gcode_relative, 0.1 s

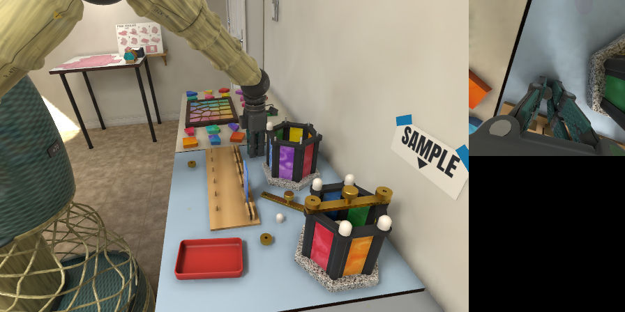R 783 66 18, 0 0 -100, 13 -99 0, 13. Camera 650 -689 480, 7 84 -53, 99 -11 -5

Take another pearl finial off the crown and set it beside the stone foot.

G91 G1 X0.0 Y0.0 Z0.0 A0.0 B0.0 C0.0 S35.5
